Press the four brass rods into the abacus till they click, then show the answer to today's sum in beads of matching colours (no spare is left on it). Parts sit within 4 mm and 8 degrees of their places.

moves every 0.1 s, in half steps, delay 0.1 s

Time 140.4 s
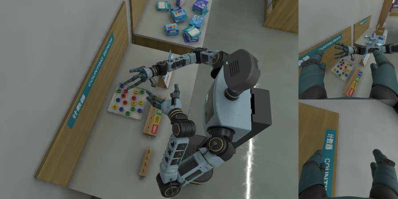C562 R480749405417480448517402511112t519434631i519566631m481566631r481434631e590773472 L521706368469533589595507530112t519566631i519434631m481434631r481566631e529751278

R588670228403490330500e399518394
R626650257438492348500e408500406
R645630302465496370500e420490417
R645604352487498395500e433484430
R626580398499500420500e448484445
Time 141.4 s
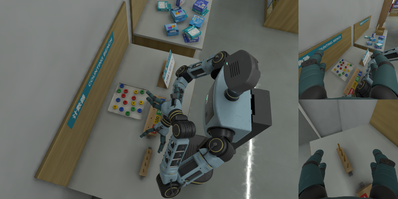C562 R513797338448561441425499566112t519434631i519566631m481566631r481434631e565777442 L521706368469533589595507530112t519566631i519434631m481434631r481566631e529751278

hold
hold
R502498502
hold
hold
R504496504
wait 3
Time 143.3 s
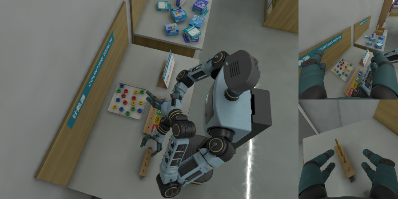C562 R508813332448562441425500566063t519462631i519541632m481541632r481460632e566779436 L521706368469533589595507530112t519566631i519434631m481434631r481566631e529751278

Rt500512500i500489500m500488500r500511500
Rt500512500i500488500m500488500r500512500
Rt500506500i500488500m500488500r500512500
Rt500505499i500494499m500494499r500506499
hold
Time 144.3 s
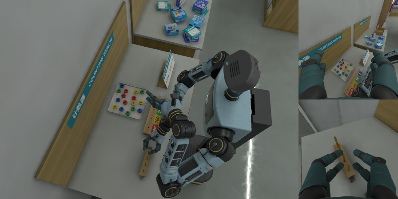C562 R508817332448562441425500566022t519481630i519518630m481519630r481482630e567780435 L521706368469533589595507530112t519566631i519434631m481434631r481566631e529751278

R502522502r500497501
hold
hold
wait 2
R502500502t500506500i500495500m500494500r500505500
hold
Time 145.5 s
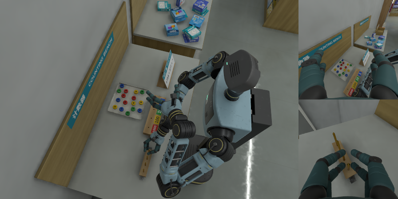C562 R508821332448562441425500566009t519488632i519513631m481513631r481486631e569781434 L521706368469533589595507530112t519566631i519434631m481434631r481566631e529751278

Rt500506500i500494500m500494500r500505500
Ri500494500m500499500r500500499
Rt500503498i500496498m500495497r500505498
R502500502t500505496i500492495m500490494r500510495
Rt500502498i500496497m500494497r500506498
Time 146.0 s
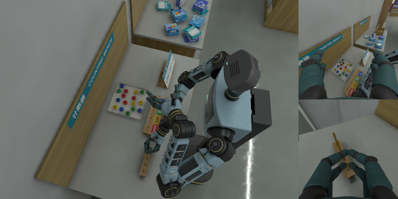C562 R508821332448562441425500566000t519494632i519507632m481510632r481488631e569781434 L521706368469533589595507530112t519566631i519434631m481434631r481566631e529751278

Ri500497498
R502498502
R502492502
R502484502
R502474502e488492507
R504466502
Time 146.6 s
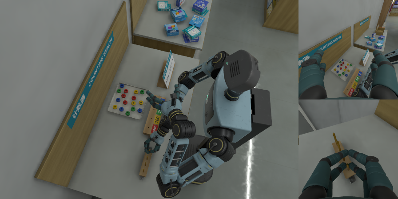C562 R508820332448562441425500566000t519494631i519507631m481509631r481488631e569781434 L521706368469533589595507530112t519566631i519434631m481434631r481566631e529751278

R504458502
R502452504
R505446514
R506444530
R512448559500502500500e500486558
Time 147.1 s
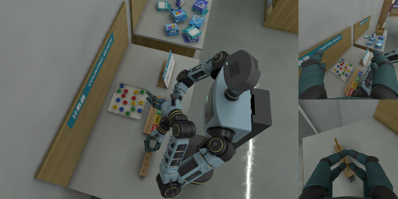C562 R508812333448562441425500566000t519494631i519507631m481509631r481488631e566780436 L521706368469533589595507530112t519566631i519434631m481434631r481566631e529751278

R516454587500504500500e511484581
R519462611498506500500e524482599
R522470623498508500500e537478608
R522478629500508500500
R524484629500508500500
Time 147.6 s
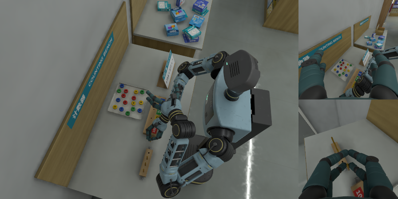C562 R511803349447561442427500568000t519494631i519507631m481509631r481488631e569777452 L521706368470533589595507530112t519566631i519434631m481434631r481566631e529751278

R523488631500510500500
R525492631500510500500e569450604
R523496633500510500500
R523500633502510500500
R523502633500510500500
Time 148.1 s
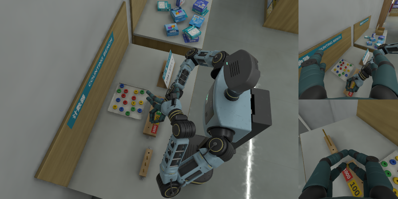C562 R515801373443561445431500572000t519494631i519507630m481509631r481488631e582768473 L521706368470533589595507530112t519566631i519434631m481434631r481566631e529751278

R523506631500510500500
R525510631500510500500
R524514629502508500500
R522520625502508500500
R520524617500508500500
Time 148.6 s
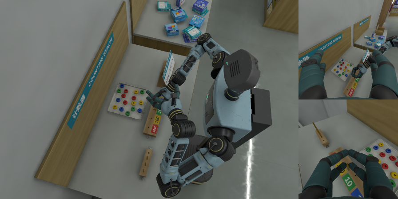C562 R520802402440561449436501577000t519494631i519507630m481509631r481488631e599752489 L521706368470533589595507530112t519566631i519434631m481434631r481566631e529751278

R517530599
R515532579500504500500
R512534553
R508532532502502500500
R505522514
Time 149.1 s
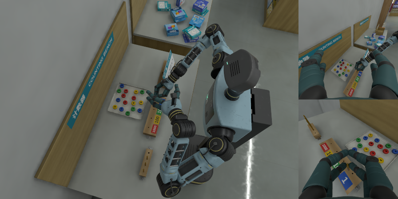C562 R523808422438561451439501579000t519494631i519507630m481509631r481488631e609740493 L521706368469533589595507530112t519566631i519434631m481434631r481566631e529751278

hold
hold
hold
hold
hold
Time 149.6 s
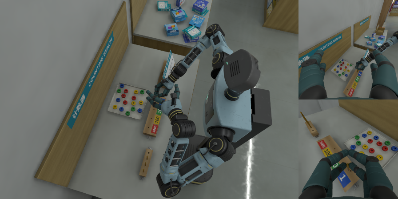C562 R523811424438562452439500579000t519494631i519507630m481509631r481488631e609740493 L521706368469533589595507530112t519566631i519434631m481434631r481566631e529751278

R502500498
R502500496
hold
hold
hold
hold
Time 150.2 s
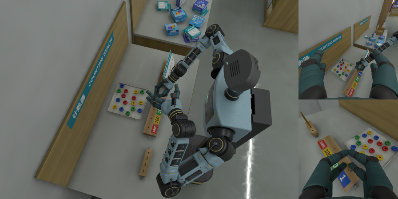C562 R523811424438562452439500579000t519494631i519507630m481509631r481488631e609740493 L521706368469533589595507530112t519566631i519434631m481434631r481566631e529751278

R498500502
R496502504
R495504508
R495506510
R497508508
R500508504
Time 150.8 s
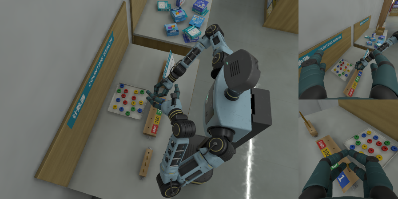C562 R522812425438562452439500579000t519494631i519507630m481509631r481488631e608740493 L521706368469533589595507530112t519566631i519434631m481434631r481566631e529751278

R502508500
R502508498
R502506498
R502506498
R504506500
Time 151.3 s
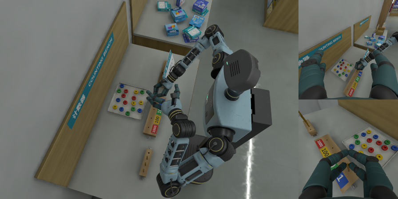C562 R522813425438562452439500579000t519494631i519507630m481509631r481488631e608741493 L521706368469533589595507530112t519566631i519434631m481434631r481566631e529751278

R504506500
R502508500
R502510498
R502514498
R502514498
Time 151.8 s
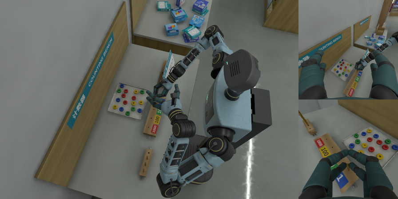C562 R522815425438562452439500579000t519494631i519507631m481509631r481488631e608742493 L521706368469533589595507530112t519566631i519434631m481434631r481566631e529751278

R502510498
hold
hold
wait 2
R502496500t500500499i500499499m500497499r500504498
R502494500t500495500i500504500m500502500r500500499
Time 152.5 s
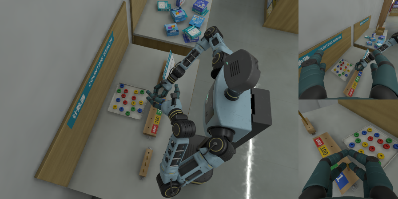C562 R522817425438562452439500579000t519494631i519507630m481509631r481488631e608744492 L521706368469533589595507530112t519566631i519434631m481434631r481566631e529751278

R502488500t500492501i500507501m500506500r500497500
R502480500t500492501i500507501m500506500r500497500
R504470498m500505500r500497500
R508466493t500498500i500503500m500502500
R513468487
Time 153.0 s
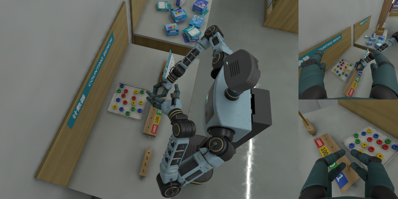C562 R522814426438562452439500579012t519485631i519514631m481514631r481486631e608742493 L521706368469533589595507530112t519566631i519434631m481434631r481566631e529751278

R517480483
R519494481
R515510485
R509518489
R506522496
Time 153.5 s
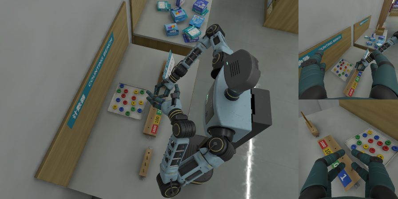C562 R524811423438562452439500579014t519485631i519515631m481515631r481485631e610741493 L521706368469533589595507530112t519566631i519434631m481434631r481566631e529751278

R502518498e494508498
hold
Rm500502501
hold
hold
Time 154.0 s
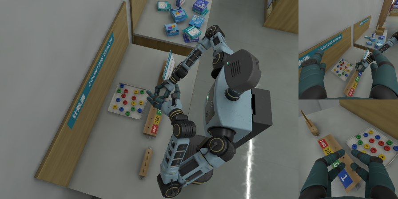C562 R524813422437561452439499579014t519485631i519515631m481513630r481485631e609742493 L521706368469533589595507530112t519566631i519434631m481434631r481566631e530751278

R502494500t500497500i500503500m500506502r500497500
R502476494m500507502
R496460466498498498500m500508502r500498500
R490450435498496500500m500503501
R485454399498494500500m500499500
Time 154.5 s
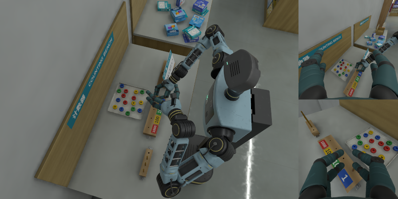C562 R524811422437562452439500579018t519483631i519517631m481518631r481483631e609741493 L521706368469533589595507530112t519566631i519434631m481434631r481566631e529751278

R480464377500492500500
R477474365500490500500m500498499e423592457
R475484361500490500500e414596444
R475488361500488502500e411592432 L502500500
R477492361500488502500e413586420
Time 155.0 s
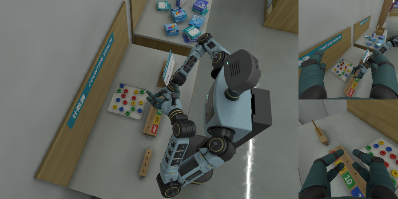C562 R520804398440562449435500576020t519482631i519518631m481518631r481482631e597756487 L521706368469533589595507530112t519566631i519434631m481434631r481566631e529751278

R477496359500486502500e414576409
R477500359500486500500e415566401
R477504359500486500500e419556395
R477508361500488500500e425546391
R477510361500488500500e431536388
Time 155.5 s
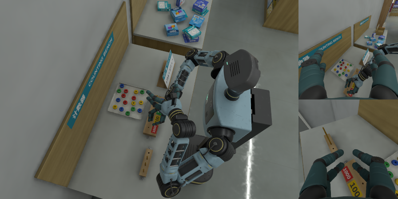C562 R515803372445562444429500570020t519482631i519518631m481518631r481482631e579771469 L521706368469533589595507530112t519566631i519434631m481434631r481566631e529751278

R477514363498488500500e436528386
R477518363498488500500e442518384
R477524365498490502500e450512381
R477532369500490502500
R478540379500492502500
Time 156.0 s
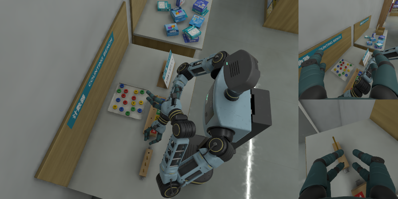C562 R509807341450562439423500564020t519482631i519518631m481518631r481482631e566777445 L521706368469533589595507530112t519566631i519434631m481434631r481566631e529751278

R486550405500494500500
R492558436
R496556470
R499550492
R500532502
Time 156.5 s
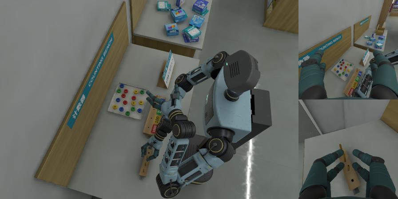C562 R506816322452562437420500560020t519482631i519518631m481518631r481482631e563778426 L521706368469533589595507530112t519566631i519434631m481434631r481566631e529751278

hold
hold
hold
hold
hold
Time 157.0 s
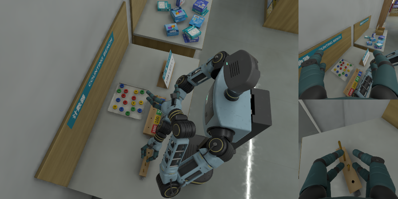C562 R505820322452562437420500561020t519482631i519518631m481518631r481482631e565779425 L521706368469533589595507530112t519566631i519434631m481434631r481566631e529751278

hold
hold
R504500504
hold
hold
R502498504
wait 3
Rt500505500i500495500m500495500r500505500
R502500502
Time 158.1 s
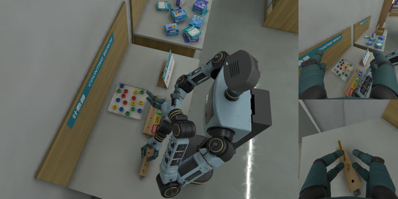C562 R506820322452562437420500561020t519482631i519518631m481518631r481482631e565779426 L521706368469533589595507530112t519566631i519434631m481434631r481566631e529751278

Rt500505500i500495500
Rt500506500i500495500m500495500r500505500
Rt500505500i500495500m500495500r500505500
Rt500506500i500495500
Rt500506500i500495500m500498500r500502500
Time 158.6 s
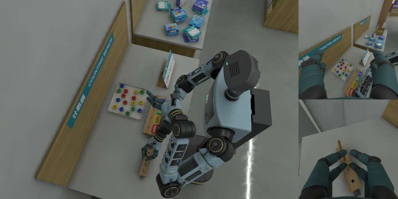C562 R505821322452562437420500561007t519489631i519512631m481512631r481488631e565779426 L521706368469533589595507530112t519566631i519434631m481434631r481566631e529751278

Ri500495500m500501500r500499500
Rt500502499i500497499m500496499r500504499
Rt500504497i500493496m500491496r500509496
Rt500502498i500496498m500494498r500507498
Ri500496498
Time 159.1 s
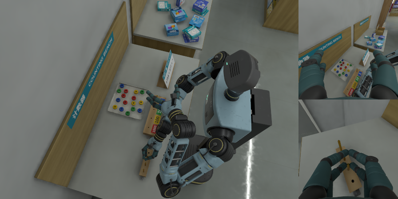C562 R506821322452562437420500561000t519494631i519507631m481510631r481490631e565779426 L521706368469533589595507530112t519566631i519434631m481434631r481566631e529751278

Rm500495498
hold
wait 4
R502496502
R502488502
R502480502e488490507
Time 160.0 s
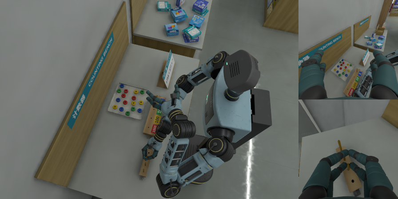C562 R506821322452562437420500561000t519494631i519507631m481510631r481490632e565779426 L521706368469533589595507530112t519566631i519434631m481434631r481566631e529751278

R504470502
R504464502
R504456502500498500500
R503448510
R505442522500500500500
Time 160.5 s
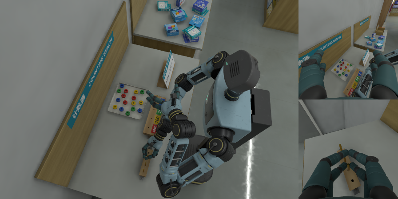C562 R506814323452562437420500560000t519494631i519507631m481510631r481490632e563778427 L521706368469533589595507530112t519566631i519434631m481434631r481566631e529751278

R509444546500502500500
R513448577500506500500e505494572
R517456605500506500500t500502499i500497498e514494597
R522464623498508500500e525492611
R523472631500508500500e538488616
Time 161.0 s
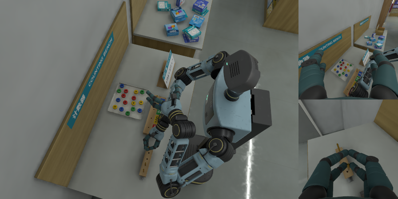C562 R508804335451562438422500562000t519494631i519507631m481510631r481490632e563776438 L521706368470533589595507530112t519566631i519434631m481434631r481566631e529751278

R523480635500510500500e548484615
R523486635500510500500e556476615
R523492637500510500500e563470612
R523498637500510500500e569462610
R523502637500512500500i500497499e573454605
